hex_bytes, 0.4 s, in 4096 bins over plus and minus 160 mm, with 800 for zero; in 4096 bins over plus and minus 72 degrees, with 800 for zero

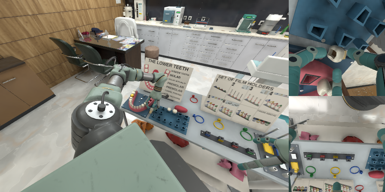R 404 392 59, 0 100 0, -58 0 82, 142, tips 0 -82 147, 71 41 147, -71 41 147. L 60 616 465, -22 91 -36, 56 -18 -81, 42, tips 0 29 146, 25 -14 147, -25 -14 147. Base. Head 54 46. Camera 647, 0 72 69, 100 0 0

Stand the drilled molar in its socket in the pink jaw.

800800800800800800000800800800800800800800800800806801886800800800B3C800800800800800800800800800800800800800800
